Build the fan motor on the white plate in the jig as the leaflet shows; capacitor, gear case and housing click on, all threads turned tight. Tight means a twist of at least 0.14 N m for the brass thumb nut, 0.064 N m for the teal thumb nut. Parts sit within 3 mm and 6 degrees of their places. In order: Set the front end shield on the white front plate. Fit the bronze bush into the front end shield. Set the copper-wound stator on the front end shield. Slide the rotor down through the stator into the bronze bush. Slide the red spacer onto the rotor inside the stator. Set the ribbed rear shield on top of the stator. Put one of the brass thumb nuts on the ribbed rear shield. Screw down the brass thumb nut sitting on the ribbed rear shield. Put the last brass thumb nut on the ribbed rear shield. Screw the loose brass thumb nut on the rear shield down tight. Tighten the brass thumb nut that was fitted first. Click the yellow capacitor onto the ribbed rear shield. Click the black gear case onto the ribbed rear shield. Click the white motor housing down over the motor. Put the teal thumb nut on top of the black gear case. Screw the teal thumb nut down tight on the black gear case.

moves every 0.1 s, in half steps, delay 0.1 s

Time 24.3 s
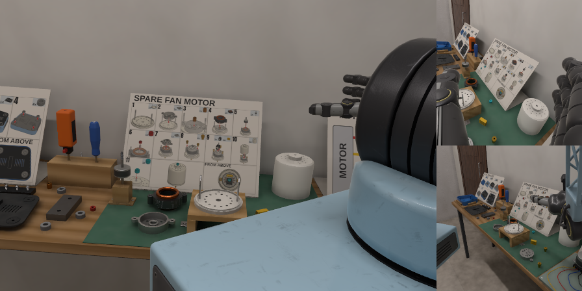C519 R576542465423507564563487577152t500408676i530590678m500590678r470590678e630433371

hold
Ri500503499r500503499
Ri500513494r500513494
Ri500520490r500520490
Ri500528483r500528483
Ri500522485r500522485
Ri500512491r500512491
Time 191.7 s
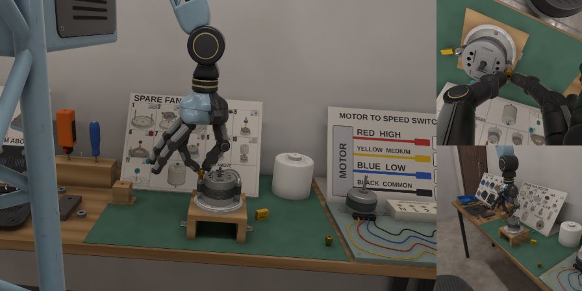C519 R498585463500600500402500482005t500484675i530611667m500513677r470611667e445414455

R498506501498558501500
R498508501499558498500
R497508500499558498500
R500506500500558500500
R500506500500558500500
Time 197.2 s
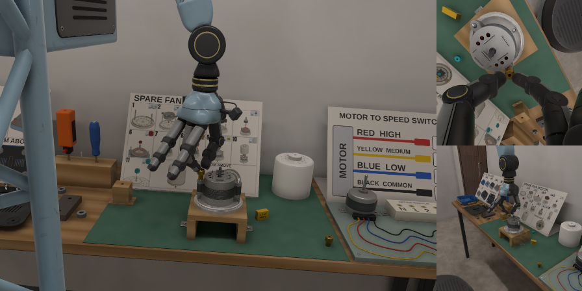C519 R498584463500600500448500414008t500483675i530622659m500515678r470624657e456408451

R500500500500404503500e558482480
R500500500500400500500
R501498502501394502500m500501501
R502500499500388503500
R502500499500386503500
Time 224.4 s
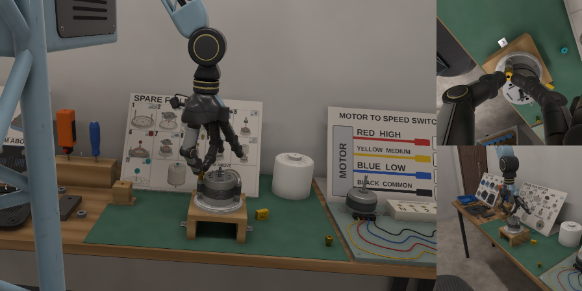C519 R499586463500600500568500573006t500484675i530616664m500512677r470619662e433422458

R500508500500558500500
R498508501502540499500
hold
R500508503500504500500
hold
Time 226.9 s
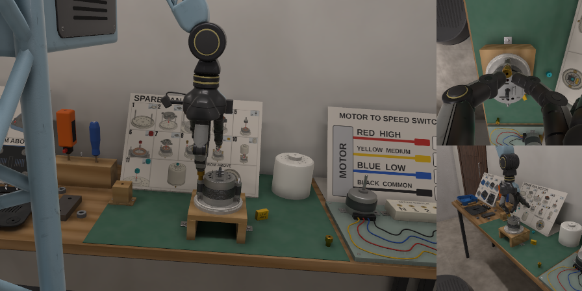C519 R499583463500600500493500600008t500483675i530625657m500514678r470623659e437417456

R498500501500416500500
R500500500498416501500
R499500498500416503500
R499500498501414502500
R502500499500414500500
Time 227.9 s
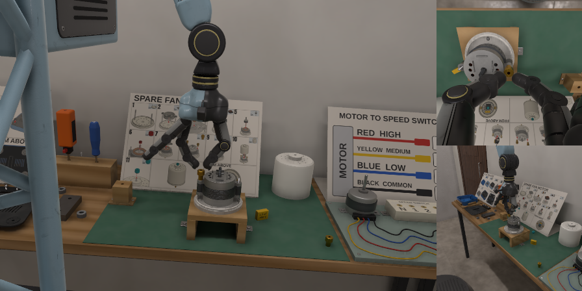C519 R498583463500600500400500492008t500483675i530625657m500514678r470623659e452409452

R500500500500408500500
R499500498501406502500
R499500498501404502500e555484480
R502498499500398500500e559486478
R502500499500392500500
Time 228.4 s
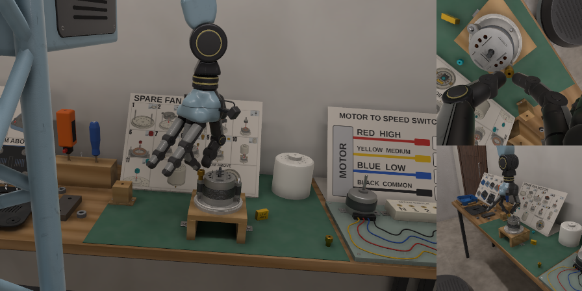C519 R498583463500600500443500418008t500483675i530625657m500514678r470623659e466404447

R501500502500388503500
R500500500500388503500
R500500500501388502500
R500500500501404502500
R503500500500446500500
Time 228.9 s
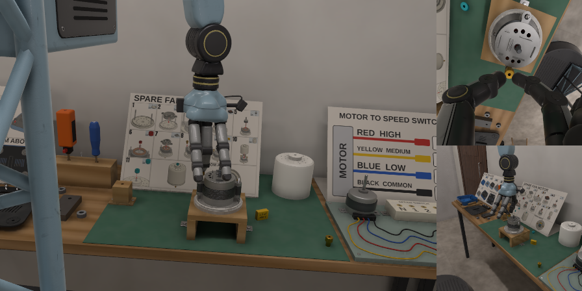C519 R499583462500600500541500409008t500483675i530625657m500514678r470623659e477402443

R500500500
hold
hold
R502504499t500501500m500499500r500502498
R500514497t500503499i500499501m500494498r500501499
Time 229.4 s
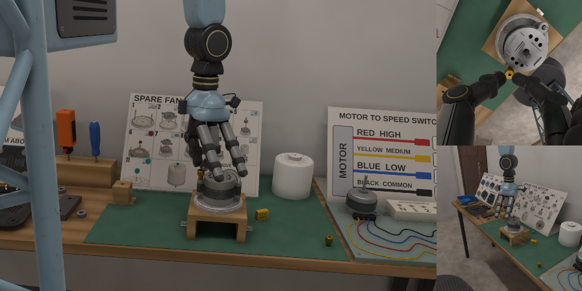C519 R499583463500600500553500415008t500483675i530625657m500514678r470623659e478403443

R498520497500510500500t500500501i500499500m500499500r500502498
R499516498500530500500t500501500m500497499
R497512500500548500500t500504499i500498501m500495499r500501499
R497510500500556500500i500499500r500499501
R499506498500558500500i500501500r500499501
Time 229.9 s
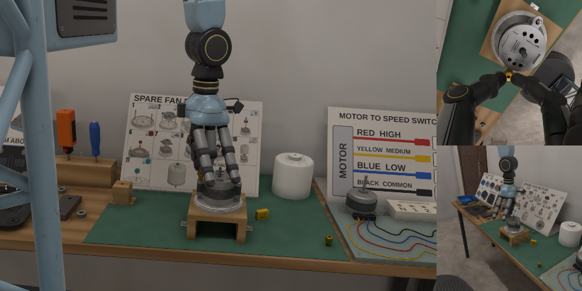C519 R499586462500600500531500405005t500484675i530618663m500512677r470621661e477405444

R499506498500558500500i500502498r500499501
R497508500500558500500i500502498
R497508500500558500500i500499501r500499501
R498508501499558498500i500495503
R498506501499558498500i500496503r500499501
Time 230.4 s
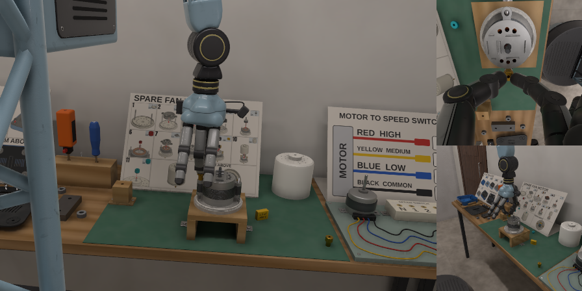C519 R499585462500600501479501402004t500484675i530618662m500511677r470619662e470405447

R498506501500558500500i500499501
R498508501500558500500i500498501
R500508500500558500500i500498501r500499501
R498506501499558498500i500499500
R498506501499558498500i500499501
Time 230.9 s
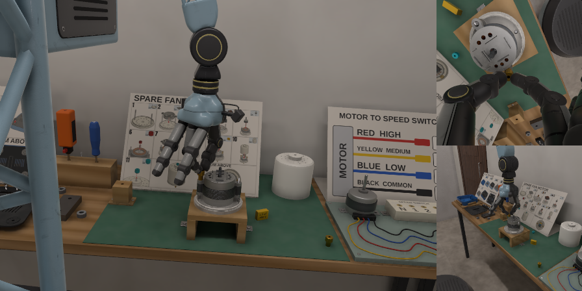C519 R498585462500600500433500426004t500484675i530613666m500511677r470618663e461408450

R498508501500558500500
R500508500500558500500
R500506500500558500500
R498506501499558498500
R498506501499558498500i500499500r500499501
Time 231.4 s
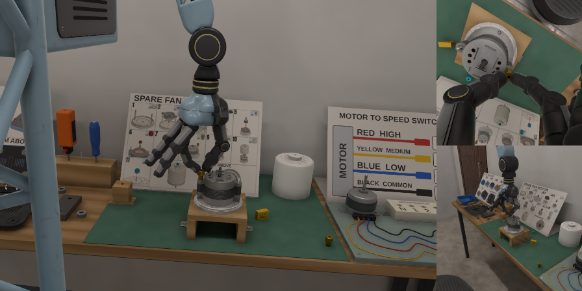C519 R498585462500600500405500470004t500484675i530612667m500511677r470618663e453411453

R500508503500558500500
R501508502500558500500i500499500m500496499
R501506502500556500500
R501506502499558498500
R501506502499558498500
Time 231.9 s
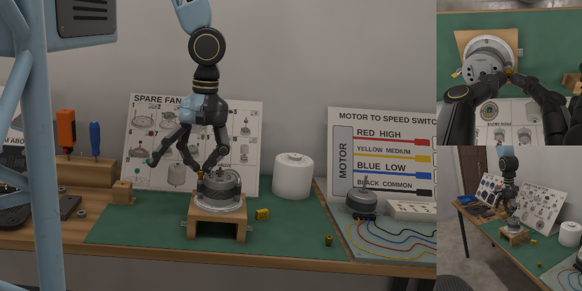C519 R498585462499600500402499521004t500484675i530610667m500511677r470617664e446414455

R501506502502558499500
R501508502502558499500
R501506502500558500500
R501506502499558498500
R501508502499558498500
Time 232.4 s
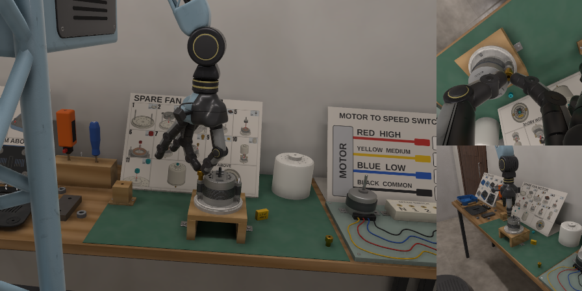C519 R498585463500600500426499568003t500485675i530611667m500511677r470617664e442416456

R500508500500558500500
R503506500500558500500
R503506500500558500500
R501508502499558498500m500495499
R502508499499558498500t500503499i500499501m500494498r500499501
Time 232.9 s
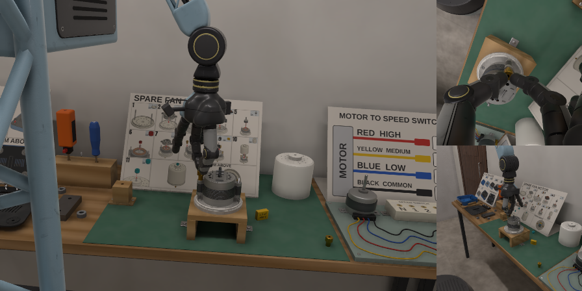C519 R498585463500600500470500595002t500486675i530611667m500511676r470617664e438418457

R502508499500558500500t500504499i500496503m500493498r500497502
R502506499500558500500t500505498i500494504m500492497r500496503
R502506499500558500500t500505498i500493504m500491497r500496503
R500508497500558500500i500493504m500491497r500498501
R500508497500558500500i500493504r500498501
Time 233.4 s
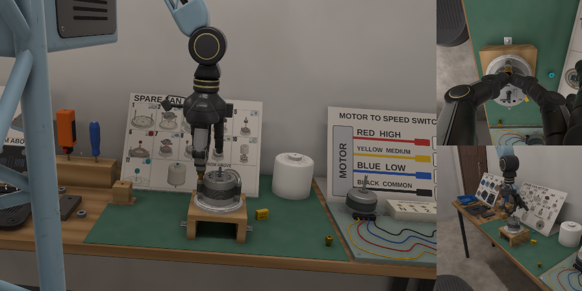C519 R499585463500600500517500599000t500488674i530605671m500509676r470611668e436420457

R500508497499558498500i500493503
R499508498499558498500i500494503m500492497r500501499
R499508498500558500500t500502500
R497506500500558500500t500501500m500493498
R497508500500558500500
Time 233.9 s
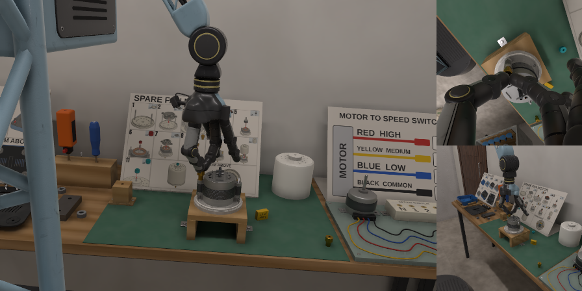C519 R499585463500600500568500573000t500489673i530596676m500509676r470603673e433421458

R497508500500558500500i500499500m500495498r500505497
R497508502500542500500t500499501m500497499
Rt500498501i500502499m500498499r500506496
Ri500505498r500505496
Ri500507497m500499500r500505496
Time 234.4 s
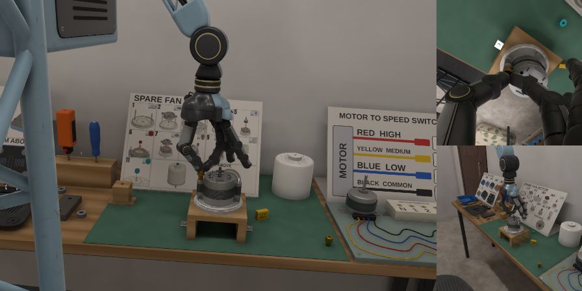C519 R499585462500600499589500546000t500489673i530596676m500509676r470607671e432422458

Ri500506497m500498500
R511496501t500495502i500507496m500502501r500506496
R530480497t500485503i500514491m500514502r500513491
R564474488t500477502i500516489m500524502r500511492
R591482480t500479501i500516489m500524501r500515487
